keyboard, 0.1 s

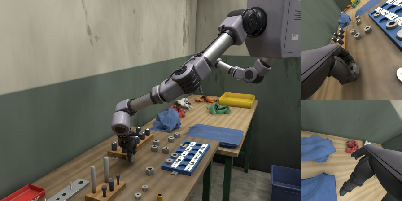R 321 378 1787, 8 99 -10, -37 12 92, 96, tips 15 -12 123, 26 105 124, 5 106 125, -16 106 122, -40 102 103. L -92 544 1125, -1 100 -1, -18 -1 -98, 29, tips 15 -24 124, 22 -68 125, 5 -69 126, -11 -40 59, -27 -39 53. Base. Camera 585, 0 24 97, 100 0 0

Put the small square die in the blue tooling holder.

L> d15 r7 w6 q1 x15 thumb 0 -3 -1 index -1 2 0 middle 0 1 -2 little 0 -1 -1
